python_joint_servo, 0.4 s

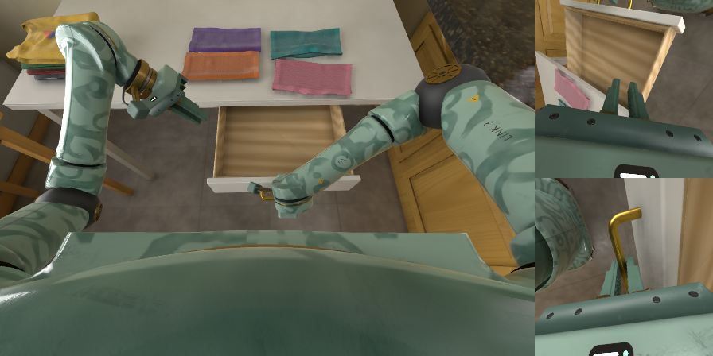R joints 82 11 -129 116 -163 83 10, 308 -49 701, 21 0 -98, 98 2 21, 12. L joints 35 27 -13 108 118 -133 -92, 464 169 886, 0 -58 -82, -3 82 -58, 15. Torso joints 283. Base. Head 0 69. Camera 146 0 1291, 36 0 -93, 0 -100 0
right.servo_j([1.430, 0.185, -2.248, 2.022, -2.848, 1.450, 0.175])
right.gripper.move(0.012)
left.servo_j([0.603, 0.464, -0.233, 1.888, 2.066, -2.320, -1.601])
left.gripper.move(0.015)
torso.move(0.283)
base.move(0.000, 0.000, 0.000)
head.move(0.002, 1.200)

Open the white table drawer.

right.servo_j([1.418, 0.182, -2.246, 2.048, -2.847, 1.465, 0.195])
right.gripper.move(0.000)
left.servo_j([0.602, 0.465, -0.232, 1.891, 2.067, -2.320, -1.600])
